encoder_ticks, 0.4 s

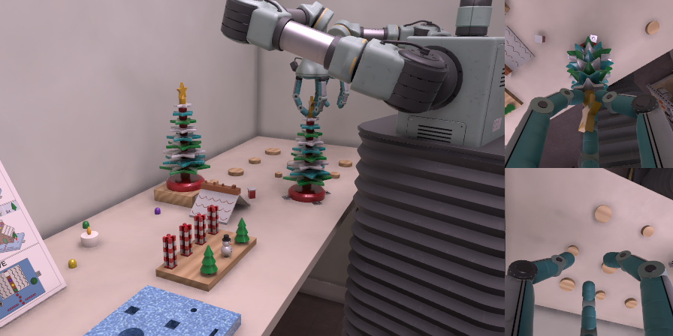R joints 106 45 -101 86 -115 111 85, 546 -297 221, 0 0 -100, -16 99 0, 42, tips 0 -29 146, 25 15 146, -25 14 147. L joints 109 22 -90 115 -106 109 -18, 395 52 253, 0 1 -100, 25 -97 -1, 12, tips 0 16 143, 12 -8 146, -12 -3 146. Torso joints 330. Base. Camera -307 996 455, 67 -68 -30, -71 -70 1
3255,2560,903,3032,735,3314,3020,42,0,-29,146,25,15,146,-25,14,147,3287,2303,1019,3353,836,3285,1838,12,0,16,143,12,-8,146,-12,-3,146,330,0,0,2048

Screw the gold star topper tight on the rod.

3255,2561,903,3034,735,3313,3021,42,0,-29,146,24,14,146,-25,14,147,3309,2303,993,3348,865,3248,1377,0,0,7,139,-9,7,132,11,3,132,331,0,0,2048
